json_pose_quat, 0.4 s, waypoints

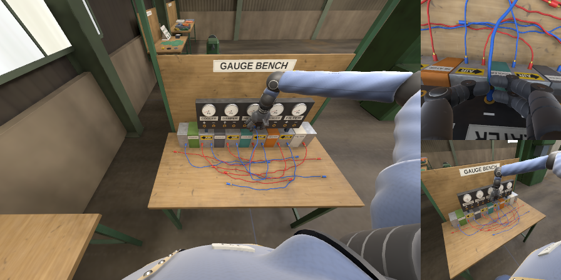R 787 -414 233, 18 -2 -98, 11 99 0, 1, tips 0 -13 159, 15 8 159, -15 14 161. Base. Camera 132 -19 883, 67 -9 -73, -14 -99 0
{"arm": {"position": [0.787, -0.414, 0.233], "rotation": [0.091, 0.053, 0.994, -0.007], "gripper": 0.001, "thumb": [0.000, -0.013, 0.159], "index": [0.015, 0.008, 0.159], "middle": [-0.015, 0.014, 0.161]}, "base": [0.000, 0.000, 0.000]}

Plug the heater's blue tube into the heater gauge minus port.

{"arm": {"position": [0.800, -0.415, 0.234], "rotation": [0.092, 0.054, 0.994, -0.007], "gripper": 0.000, "thumb": [0.000, 0.006, 0.145], "index": [0.015, -0.005, 0.151], "middle": [-0.015, -0.007, 0.149]}}
